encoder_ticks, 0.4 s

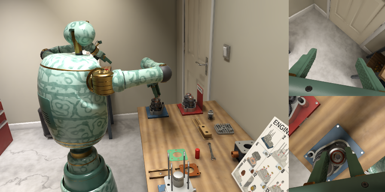R joints 97 19 -93 90 119 -122 -2, 528 -106 147, 12 -25 -96, -91 -41 -1, 33. L joints 46 96 -23 126 -123 72 16, 483 413 306, 70 -3 -72, -4 -100 -1, 79. Torso joints 296. Base. Camera -406 -1128 691, 58 72 -37, 76 -64 -6
3152,2265,995,3072,3397,662,2026,33,2568,3137,1787,3481,649,2868,2232,79,296,0,0,2048

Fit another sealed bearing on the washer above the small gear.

3149,2255,991,3069,3391,664,2032,0,2569,3138,1785,3481,651,2866,2232,79,296,0,0,2048
